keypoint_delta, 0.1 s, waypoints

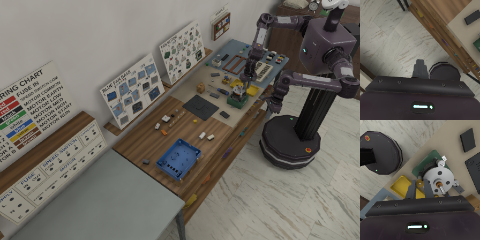R 405 1295 1412, 0 100 0, -97 0 -24, 19. L 459 1203 1040, -19 98 -9, -4 8 100, 0. Base. Camera 1440, -5 76 65, 100 6 0

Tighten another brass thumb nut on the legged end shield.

R500500502482500490517501510 L502500500496500501497501501 B500500500
